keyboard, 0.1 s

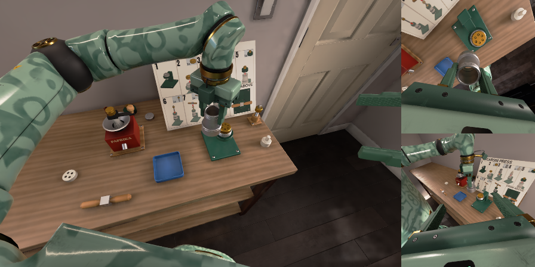R 276 199 178, -83 34 44, 44 -9 89, 110. L 32 325 321, 0 100 0, 82 0 -58, 46. Base. Camera 1382, 0 78 62, 100 0 0

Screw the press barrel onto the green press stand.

L> d6 f2 w1 e1 x14
